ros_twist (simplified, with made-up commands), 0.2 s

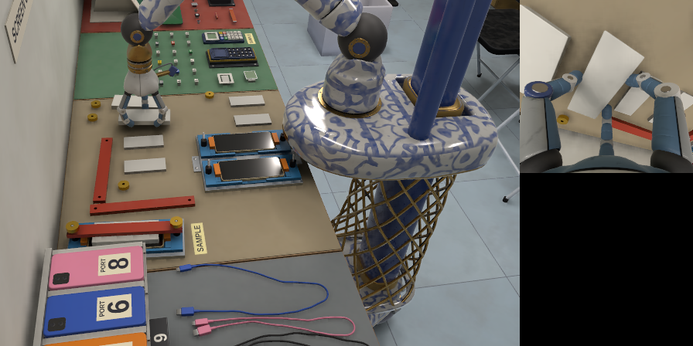R 567 -136 36, 0 0 -100, 8 100 0, 66, tips 0 -46 147, 32 20 146, -33 20 146. Base. Camera 545 1066 892, -19 -73 -66, -98 19 7

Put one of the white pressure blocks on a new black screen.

twist: {linear: {x: -0.187, y: 0.078, z: 0.064}, angular: {x: -0.01, y: 0.03, z: 0.08}}
gripper: {position: 0.051}
thumb: {thumb_x: 0.000, thumb_y: 0.000, thumb_z: 0.000}
index: {index_x: 0.005, index_y: -0.005, index_z: 0.000}
middle: {middle_x: -0.007, middle_y: 0.003, middle_z: 0.001}
cmd_vel: {linear: {x: 0.000, y: 0.000}, angular: {z: 0.00}}
